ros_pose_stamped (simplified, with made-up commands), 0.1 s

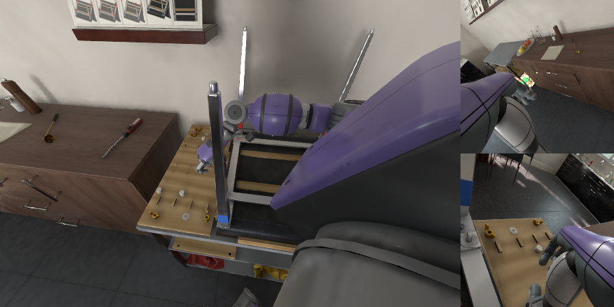R 426 -288 89, -1 1 -100, 37 93 1, 19, tips 17 23 106, 17 71 108, 6 44 74, -10 40 66. L 435 407 580, 0 0 -100, -100 0 0, 96, tips 15 12 123, 21 -106 124, 4 -106 125, -13 -107 122. Base. Head -50 45. Camera 153 -62 523, 45 -54 -71, -77 -64 0
right_pose: {position: {x: 0.4257, y: -0.2876, z: 0.0886}, orientation: {x: -0.186, y: -0.983, z: -0.006, w: 0.005}}
right_gripper: {position: 0.0189}
right_thumb: {thumb_x: 0.0165, thumb_y: 0.0235, thumb_z: 0.1061}
right_index: {index_x: 0.0170, index_y: 0.0709, index_z: 0.1075}
right_middle: {middle_x: 0.0064, middle_y: 0.0438, middle_z: 0.0742}
right_ring: {ring_x: -0.0098, ring_y: 0.0405, ring_z: 0.0655}
left_pose: {position: {x: 0.4351, y: 0.4073, z: 0.5802}, orientation: {x: 0.707, y: -0.707, z: 0.000, w: 0.000}}
left_gripper: {position: 0.0960}
left_thumb: {thumb_x: 0.0150, thumb_y: 0.0120, thumb_z: 0.1231}
left_index: {index_x: 0.0211, index_y: -0.1057, index_z: 0.1242}
left_middle: {middle_x: 0.0040, middle_y: -0.1062, middle_z: 0.1253}
left_ring: {ring_x: -0.0125, ring_y: -0.1069, ring_z: 0.1215}
base: {forward: 0.0000, left: 0.0000, turn_left: 0.000}
head: {pan: -0.872, tilt: 0.787}

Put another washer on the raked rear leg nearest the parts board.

right_pose: {position: {x: 0.4729, y: -0.3139, z: 0.0796}, orientation: {x: -0.308, y: -0.951, z: -0.002, w: -0.009}}
right_gripper: {position: 0.0192}
right_thumb: {thumb_x: 0.0165, thumb_y: 0.0234, thumb_z: 0.1060}
right_middle: {middle_x: 0.0064, middle_y: 0.0436, middle_z: 0.0734}
right_ring: {ring_x: -0.0099, ring_y: 0.0407, ring_z: 0.0649}
left_pose: {position: {x: 0.4349, y: 0.4076, z: 0.5802}, orientation: {x: 0.707, y: -0.707, z: 0.000, w: 0.001}}
base: {forward: 0.0001, left: 0.0001, turn_left: 0.000}
